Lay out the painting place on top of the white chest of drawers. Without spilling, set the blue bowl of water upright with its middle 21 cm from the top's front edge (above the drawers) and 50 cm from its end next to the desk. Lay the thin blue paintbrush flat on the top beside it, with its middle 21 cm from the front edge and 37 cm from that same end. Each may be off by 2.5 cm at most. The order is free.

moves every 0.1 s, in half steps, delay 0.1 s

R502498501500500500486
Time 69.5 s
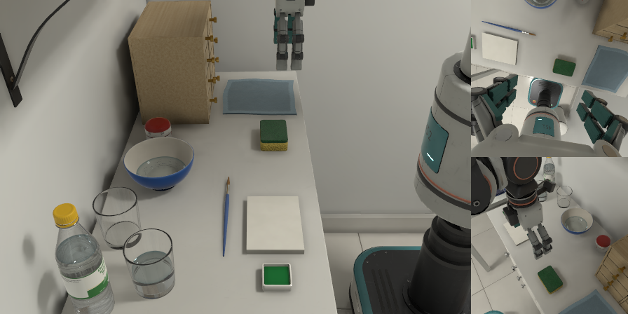C536 R524598475500600500504500600120e621471482

R492502494
R475508483500498500472
R453518467504496502500
R435526454508494501481
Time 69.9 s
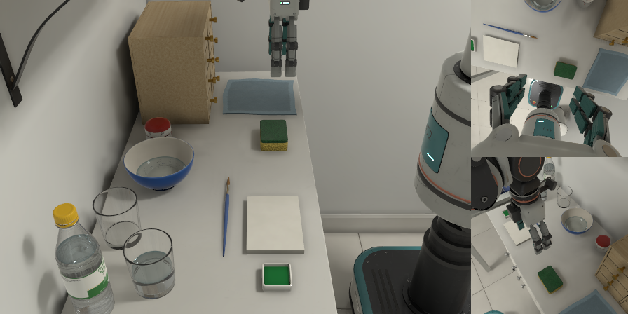C536 R518601471500600501503499600091e614472481

R425528448511490500500
R422528444510490502480
R422528444510490502500
R421530446512488503482
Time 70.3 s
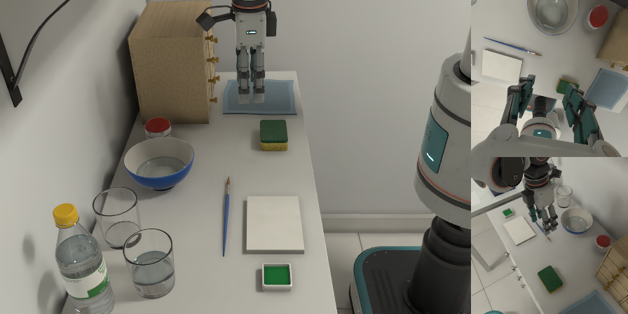C536 R500608458499599510495490599062e596480473

R421530446512488503500
R423530447510490502490
R423528447510490502500
R421528446510488502500
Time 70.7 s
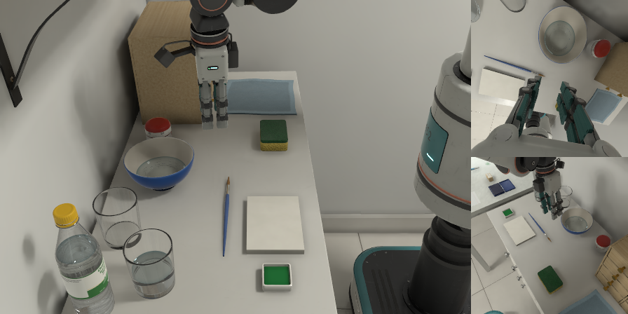C536 R482615446497598519487481597042e580492464

R423534447510488502500
R427540453509490504500
R437546464507492503500
R450554479504496502500
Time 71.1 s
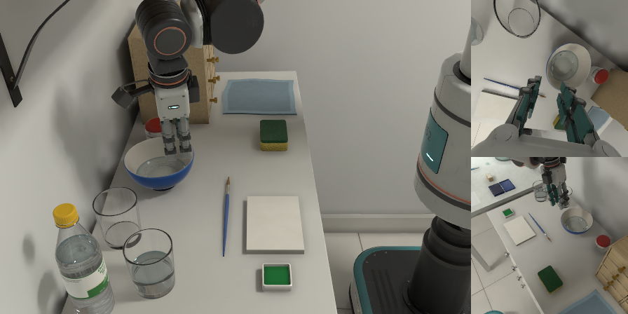C536 R465625435495596526480473594042e566507455

R466550492501498503500
R484538502
R498522506
hold
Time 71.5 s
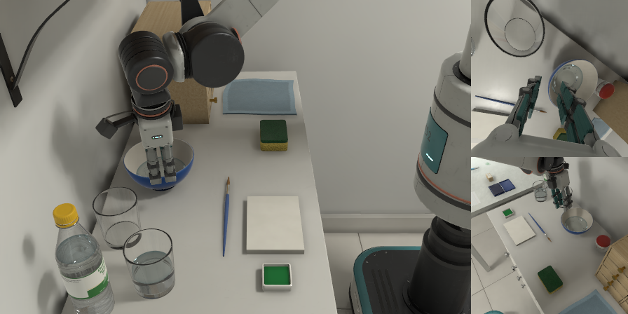C536 R460635434494596527479472594042e561515453

hold
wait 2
R501496503
R503494503
R503494503
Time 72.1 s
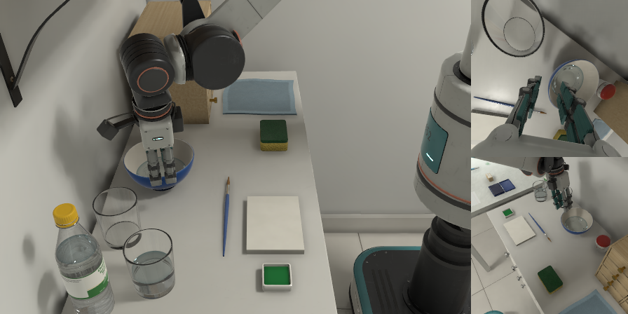C536 R460634434494596527479473594042e561515453

hold
hold
R501512507
R502528512
R498536514
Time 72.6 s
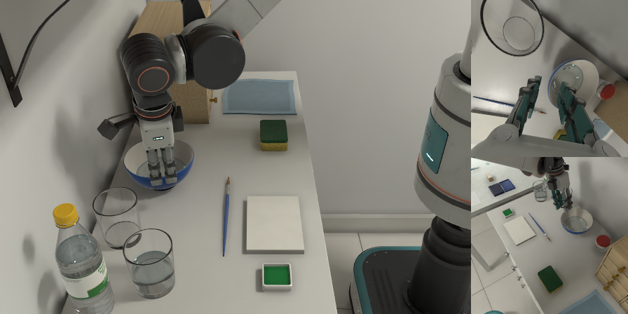C536 R460637435494596527479473594042e560517454

R500534515500500500494
R502526512
R501516507
R500506504
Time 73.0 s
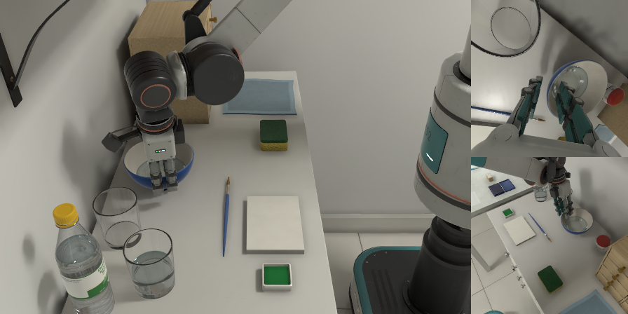C536 R460644437494596527479472594036e557520454

hold
hold
R502496501500500500464
hold
hold
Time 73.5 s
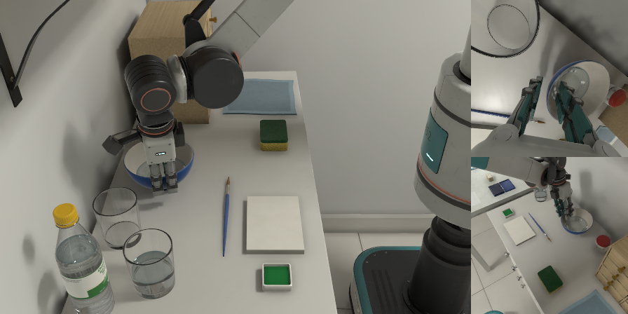C536 R460645437494596527479472594035e557521454

hold
hold
hold
R504490502
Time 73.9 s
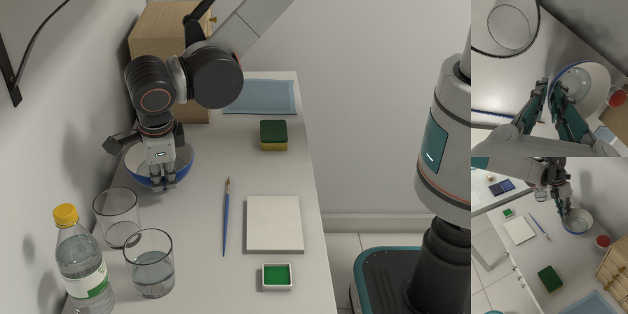C536 R460645437494596527479472594014e557521454

R504476502504500502500
R502464501506500501500
R502456501508500501500
R502460501508500501500
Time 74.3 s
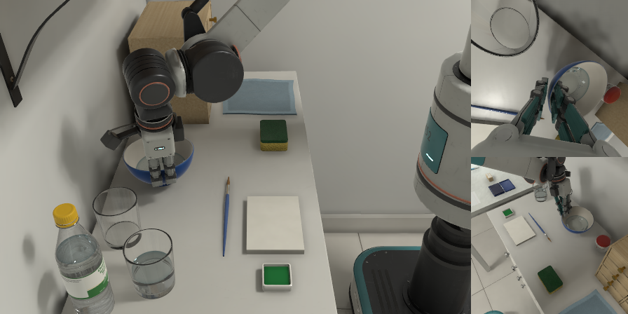C536 R460639437494595530479470593015e559518453

R502466501506500502500
R502476501
R504488502504500502500
R502494501
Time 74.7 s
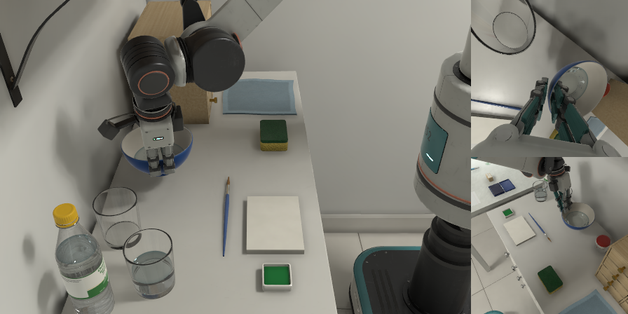C536 R460635437493595532479468592015e560516453

hold
hold
R513494514
R525494528504500502500
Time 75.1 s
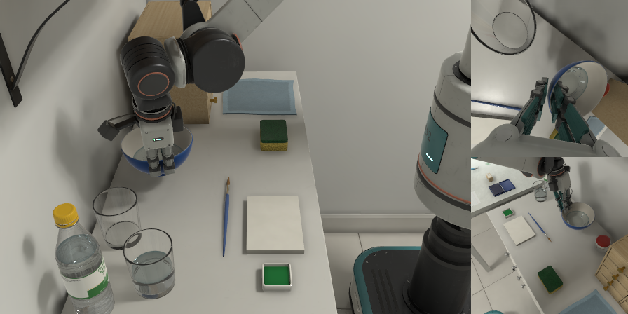C536 R461635438493595532479467592015e561515454

R537492540
R546492550
R553492560
R558492562503500499500
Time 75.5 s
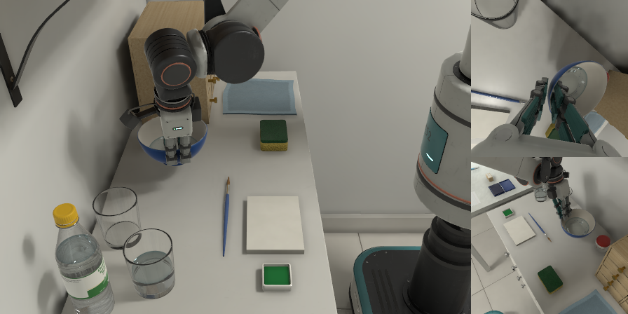C536 R470635449492594532480467592015e565507458

R560492563
R557492564
R553492558
R549494554
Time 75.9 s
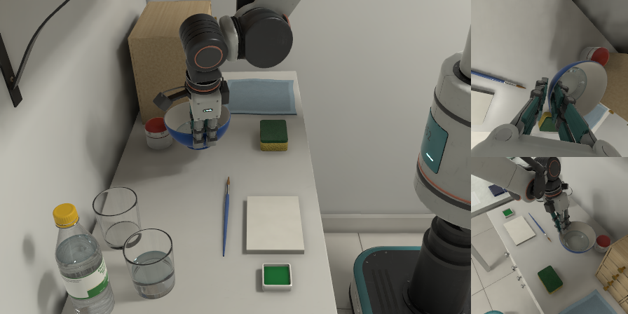C536 R483634462492594532479467592015e571499465

R540500543
R532506536
R527514529
R523520523
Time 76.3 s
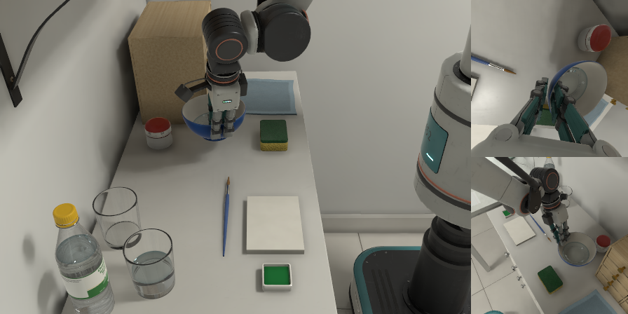C536 R490637471493594532479467592015e572497468

R517526516
R510528511
R504522506
R503514503
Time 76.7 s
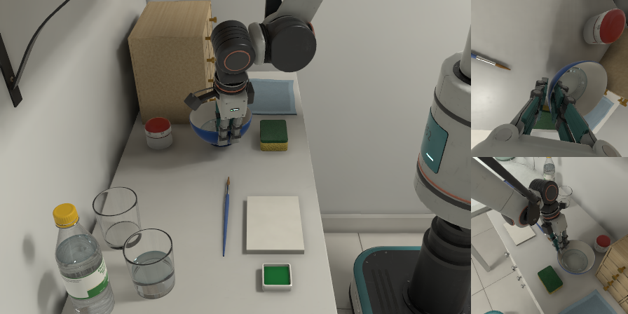C536 R492644473493594532479467592015e569500468

hold
R502496501
hold
hold
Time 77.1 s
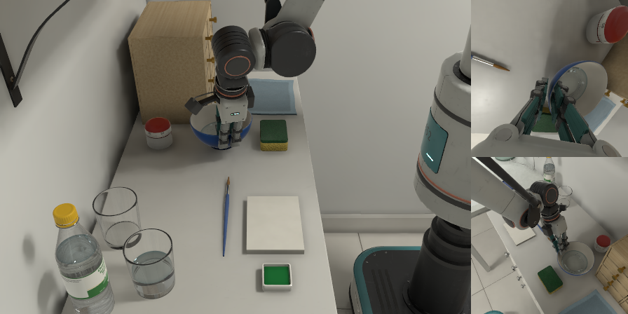C536 R492645473493594533479467592014e568501468

R502498501500500500525
hold
hold
hold
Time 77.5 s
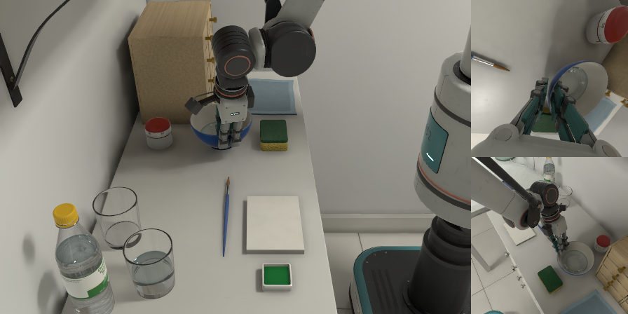C536 R492645473493594532479467592025e568501468

hold
hold
R503486499
R504466491
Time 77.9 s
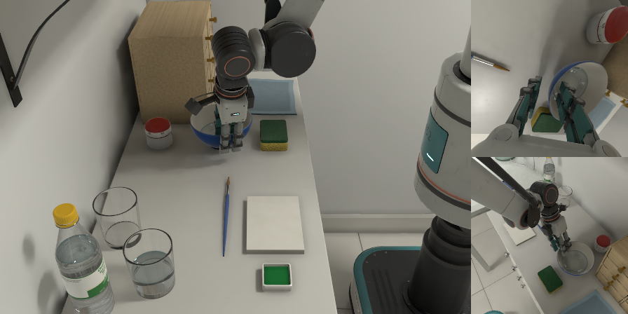C536 R492644473493594533479466592040e569501468

R506448481500496500500
R507438473498492499500
R503444462495478496500
R502460451493458491500
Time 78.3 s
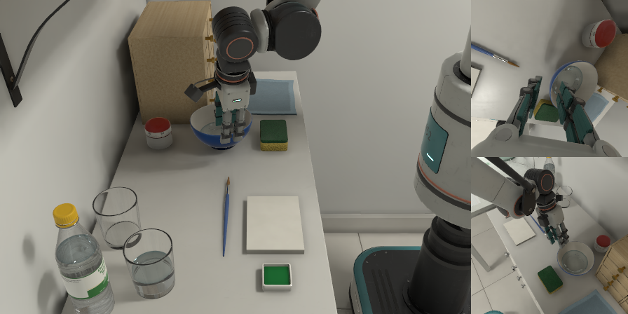C536 R493632466492595531471468590040e577493467

R499478441490444489496
R498494434488440488500
R496502433488438486487
R496504433488438486500
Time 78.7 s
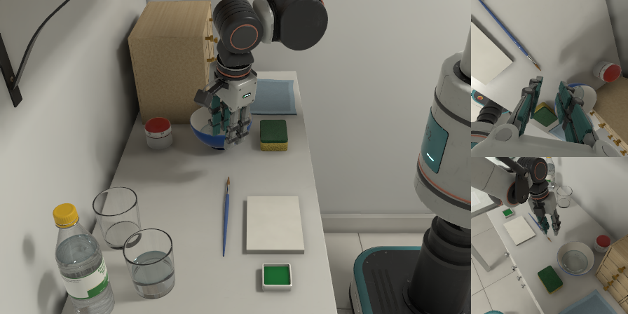C536 R493630452490598519431480570027e579492465

R498508434488438486495
R500512435488438488500
R499520441486440487500
R497530451488442486500
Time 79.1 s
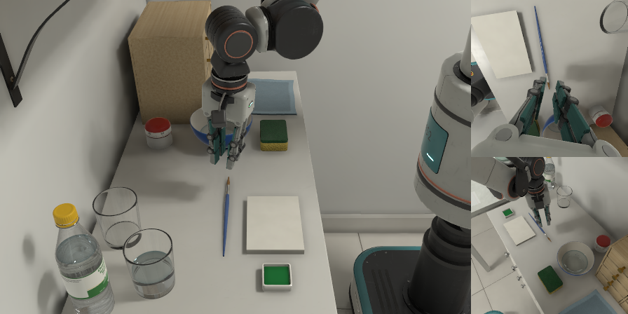C536 R492634437495600506405493531022e576495461

R499542462491452490500
R500554474492466492500
R502552486495482496500
R502542496498494499500
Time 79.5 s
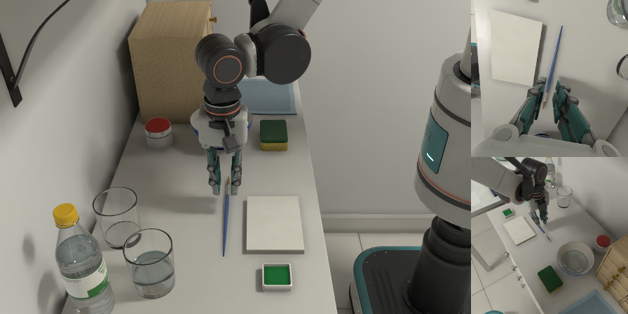C536 R491645430500600501400500504022e569504458

R502524501
R502508501
hold
hold
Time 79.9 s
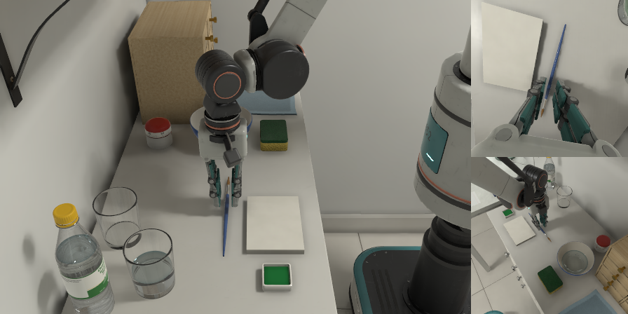C536 R491649430500600500400500503022e567506457

hold
R501514503
R501530503500502500500
R502530501
R502520501
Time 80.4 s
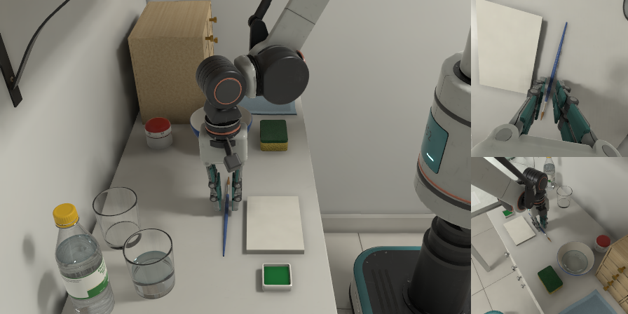C536 R491654430500600500400500504022e564510456

hold
hold
R501500503500500500478
hold
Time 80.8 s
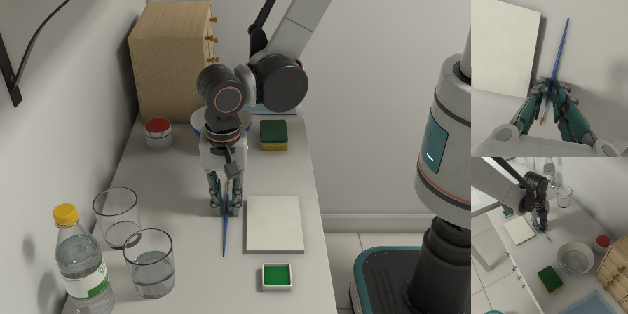C536 R491656430500600500400500504022e563510456

hold
R502498501
hold
hold
R502486501
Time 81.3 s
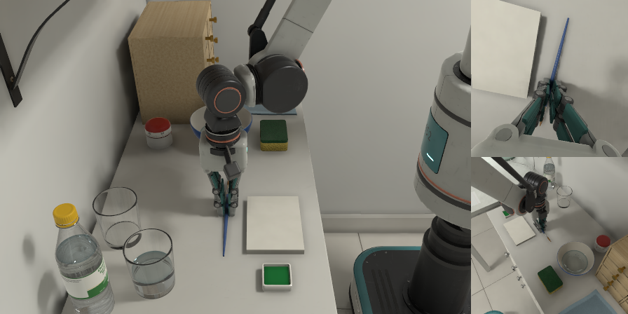C536 R491656430500600500400500504008e563511456

R502468501
R503458503
R503458503
R502470501
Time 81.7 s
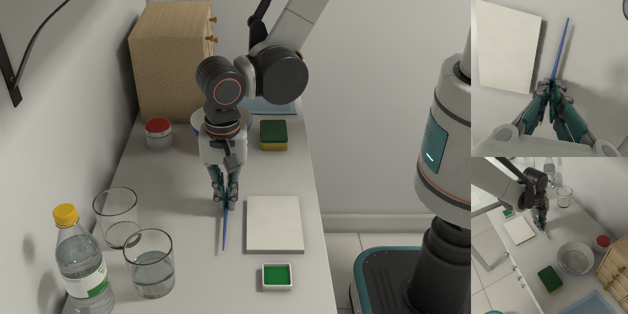C536 R491650430500600500400500504008e567506457

hold
hold
hold
R501496503
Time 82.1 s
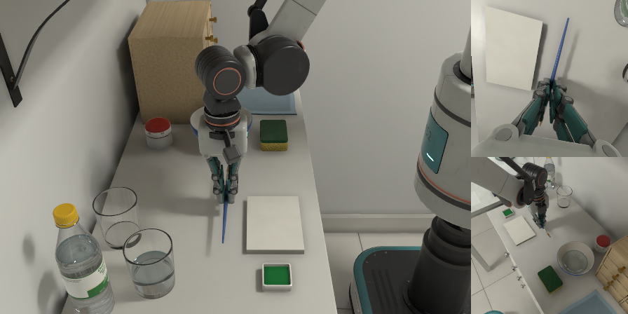C536 R491647430500600500400500504008e568505457

R502496512497510501500
R502496525497526501500
R501496533500540500500
R500494535500554500500
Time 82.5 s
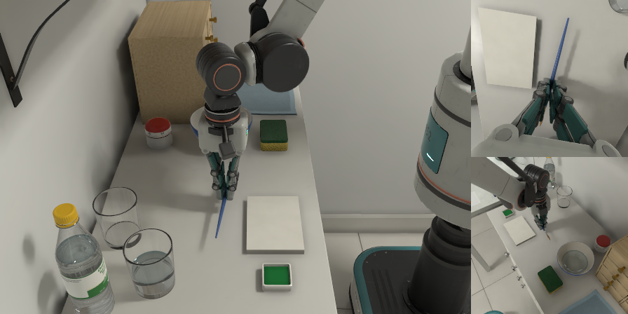C536 R491647434500600499403500522008e568504460

R500494535500560500500
R503496534500560500500
R503496534500560500500
R500496535500562500500
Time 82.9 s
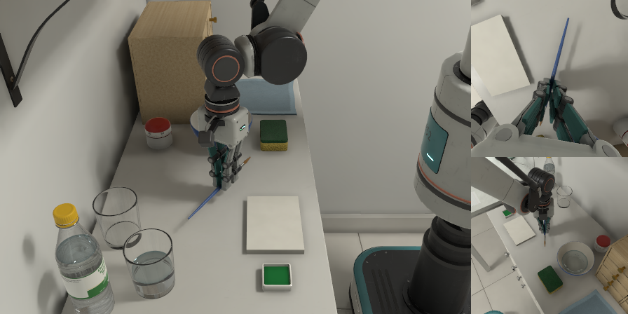C536 R491647442500600499423500564008e568503463

R501496533501562498500
R501496533501560498500
R501496533500560500500
R501498533500562500500
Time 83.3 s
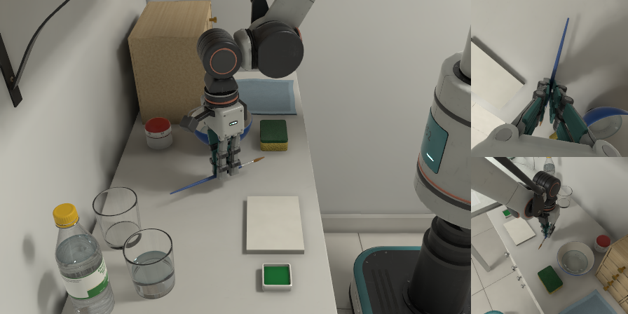C536 R491646449500600500462501592008e567502467

R501502533502560501500
R501508533502556501500
R503518529500540500500
R502530525500518500500
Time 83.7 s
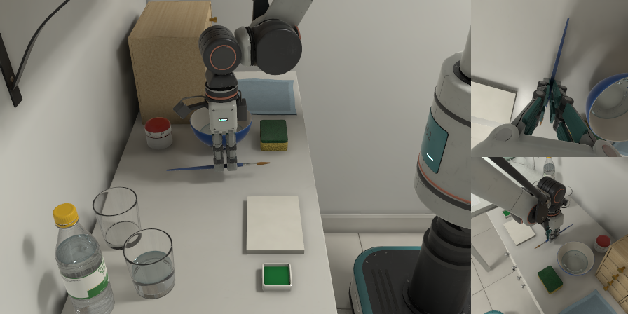C536 R491649456500600500501500600008e566504470

R501532518500506500500
R500526509
R503516503
hold
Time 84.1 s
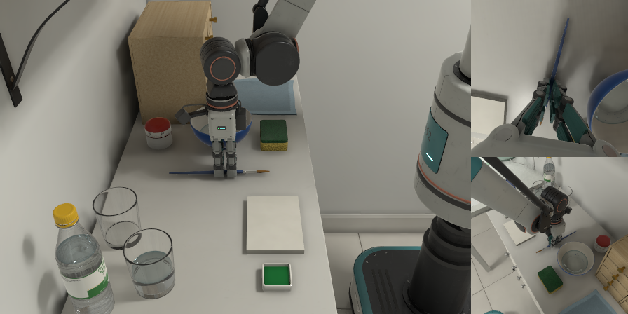C536 R491656458500600500504500600008e562508470

hold
hold
R502498501499500502520
hold
hold
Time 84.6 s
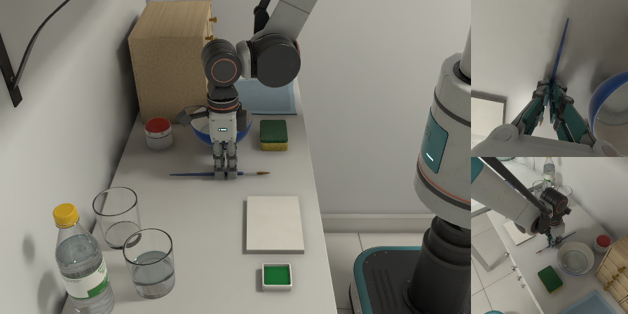C536 R491656458500600500504500600024e562508470

R501498503
R501488503
R501472503
R502452501
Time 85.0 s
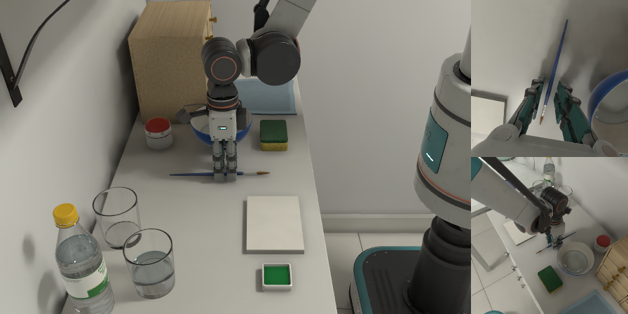C536 R491653458500600500504500600028e563506471

R502432501
R502418501500500500515
R501412503
R501416503500500500540
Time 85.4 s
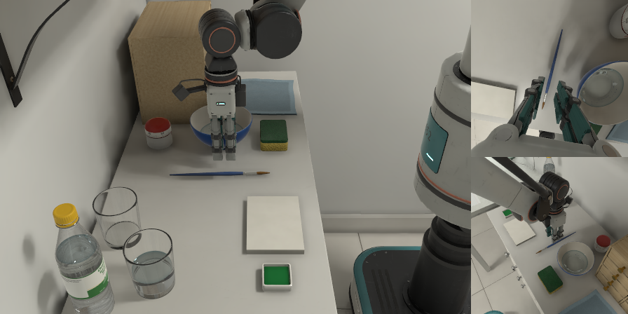C536 R491636458500600500504500600029e573496472

R504424502500500500540
R502438501500500500540
R502456501500500500540
R501474503499500502539
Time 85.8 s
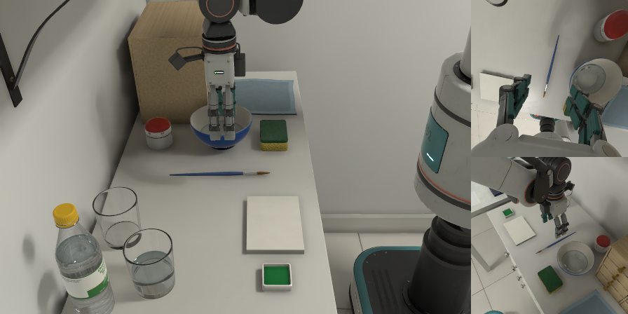C536 R491623458500600500504500600096e581489473

hold
hold
hold
hold
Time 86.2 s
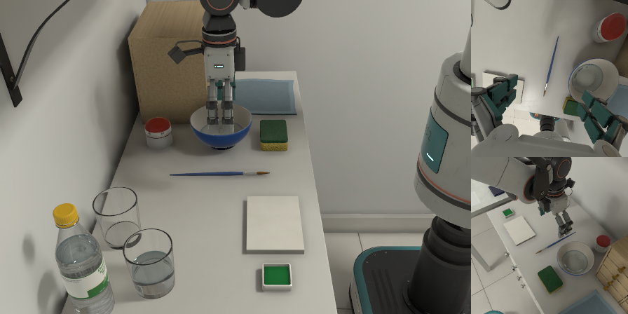C536 R491622458500600500504500600120e582489474

hold
hold
hold
hold
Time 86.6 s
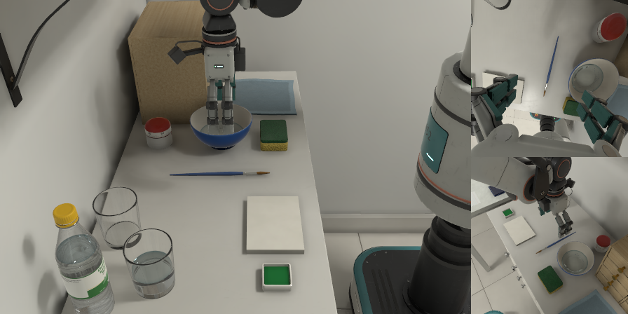C536 R491622458500600500504500600120e582489474

hold
hold
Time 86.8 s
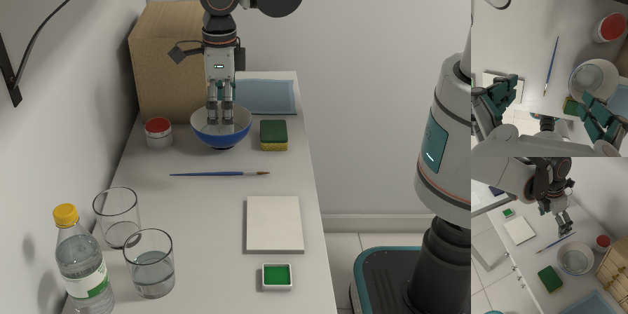C536 R491622458500600500504500600120e582489474

hold
hold
hold
hold
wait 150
done
